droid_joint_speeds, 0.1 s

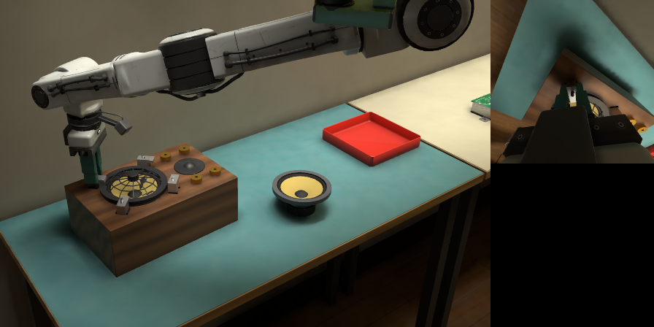R joints -22 77 108 37 -96 -69 -27, 966 -15 947, 0 0 -100, 18 -98 0, 17. Torso joints 578. Base. Camera 329 967 1650, 25 -82 -51, -96 -29 0

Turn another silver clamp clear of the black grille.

[-0.04, 0.05, -0.08, 0.10, 0.07, -0.09, 0.90, 0.90, -0.001, 0.000, 0.000, 0.00]
